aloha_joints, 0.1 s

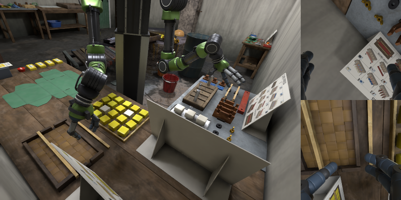R joints -12 19 90 -31 -82 -130, 624 -166 122, 1 0 -100, -75 66 -1, 48, tips 0 -33 145, 12 32 147, -12 32 147. L joints 36 1 134 -32 -110 -43, 416 548 286, 61 56 -56, -77 25 -59, 126, tips 0 75 145, 12 -74 147, -12 -74 147. Torso joints 650. Base. Camera 1061 21 622, -80 12 -58, 7 99 11
[0.630, 0.017, 2.346, -0.553, -1.923, -0.743, 1.00, 0.000, 0.075, 0.145, 0.012, -0.074, 0.147, -0.012, -0.074, 0.147, -0.205, 0.336, 1.566, -0.547, -1.438, -2.276, 0.38, 0.000, -0.033, 0.145, 0.012, 0.032, 0.147, -0.012, 0.032, 0.147, 0.650, 0.000, 0.000, 0.000]

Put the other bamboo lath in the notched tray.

[0.631, 0.016, 2.347, -0.552, -1.923, -0.744, 1.00, 0.000, 0.075, 0.145, 0.012, -0.074, 0.147, -0.012, -0.074, 0.147, -0.213, 0.329, 1.577, -0.551, -1.445, -2.271, 0.38, 0.000, -0.033, 0.145, 0.012, 0.032, 0.147, -0.012, 0.032, 0.147, 0.650, 0.000, 0.000, 0.000]
